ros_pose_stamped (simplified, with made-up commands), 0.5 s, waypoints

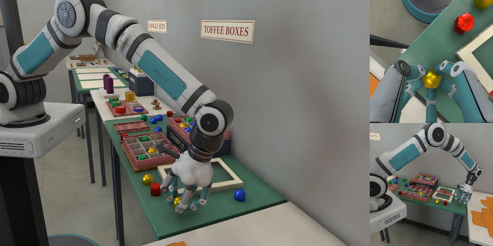R 584 -199 44, -29 9 -95, 91 34 -25, 28, tips 0 -22 147, 21 -7 147, 13 18 146, -13 18 147, -21 -6 146. Base. Camera 631 -783 473, -6 94 -34, 100 8 3
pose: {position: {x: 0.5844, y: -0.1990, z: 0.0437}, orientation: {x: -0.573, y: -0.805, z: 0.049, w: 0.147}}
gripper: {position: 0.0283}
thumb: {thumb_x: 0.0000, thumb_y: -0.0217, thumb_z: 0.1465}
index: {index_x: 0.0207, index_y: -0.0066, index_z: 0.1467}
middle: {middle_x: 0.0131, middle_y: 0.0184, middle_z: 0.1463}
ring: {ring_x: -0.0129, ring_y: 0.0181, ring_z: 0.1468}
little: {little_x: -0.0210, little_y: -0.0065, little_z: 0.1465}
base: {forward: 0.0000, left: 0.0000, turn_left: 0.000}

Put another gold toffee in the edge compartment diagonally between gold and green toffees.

pose: {position: {x: 0.5254, y: -0.0993, z: 0.0750}, orientation: {x: -0.572, y: -0.806, z: 0.047, w: 0.147}}
gripper: {position: 0.0135}
thumb: {thumb_x: 0.0000, thumb_y: -0.0145, thumb_z: 0.1428}
index: {index_x: 0.0104, index_y: -0.0038, index_z: 0.1414}
middle: {middle_x: 0.0072, middle_y: 0.0100, middle_z: 0.1417}
ring: {ring_x: -0.0063, ring_y: 0.0086, ring_z: 0.1422}
little: {little_x: -0.0115, little_y: -0.0037, little_z: 0.1421}
base: {forward: 0.0002, left: 0.0001, turn_left: 0.000}
